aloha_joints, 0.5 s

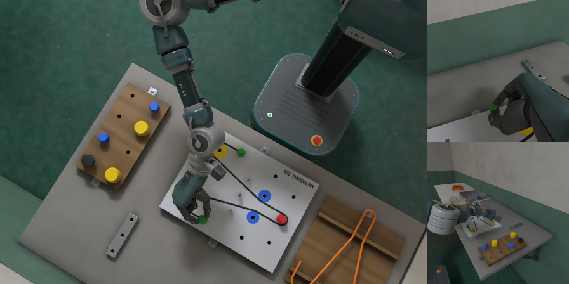R joints 66 54 -91 102 14 -38 133, 633 -134 74, 37 61 -70, 86 -52 0, 6, tips 15 31 124, 16 60 126, 7 45 63, -10 42 56, -22 41 51. Torso joints 692. Base. Camera 622 -97 1184, -16 -9 -98, -50 87 0
[1.146, 0.941, -1.591, 1.773, 0.253, -0.669, 2.323, 0.07, 0.015, 0.031, 0.124, 0.016, 0.060, 0.126, 0.007, 0.045, 0.063, -0.010, 0.042, 0.056, -0.022, 0.041, 0.051, 0.692, 0.000, 0.000, 0.000]

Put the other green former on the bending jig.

[1.103, 0.919, -1.576, 1.746, 0.205, -0.660, 2.348, 0.00, 0.016, 0.039, 0.122, 0.017, 0.051, 0.123, 0.007, 0.045, 0.063, -0.011, 0.042, 0.056, -0.021, 0.041, 0.051, 0.692, 0.000, 0.000, 0.000]
